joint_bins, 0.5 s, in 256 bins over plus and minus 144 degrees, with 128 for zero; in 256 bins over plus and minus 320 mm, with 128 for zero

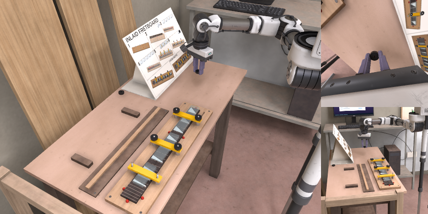R joints 71 88 -85 114 -90 96 -34, 678 -114 89, 0 -1 -100, 97 -24 0, 23. Torso joints 624. Base. Camera 175 887 753, 46 -64 -62, -82 -57 -2

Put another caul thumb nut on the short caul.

114 128 128 134 128 128 108 0 128 128 128 128
